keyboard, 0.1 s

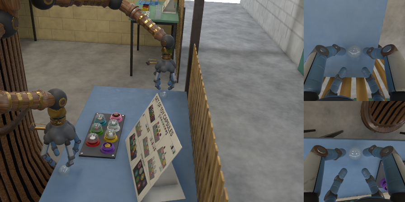R -336 868 1039, 0 100 0, 72 0 69, 70, tips 0 -45 179, 45 0 179, 0 45 179, -45 0 179. L 119 867 1774, 0 100 0, -69 0 72, 70, tips 0 45 179, 45 0 179, 0 -45 179, -44 0 179. Base. Camera 950, 2 49 87, 100 -5 0

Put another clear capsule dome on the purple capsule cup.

R> d1 f4 w1 L> x1
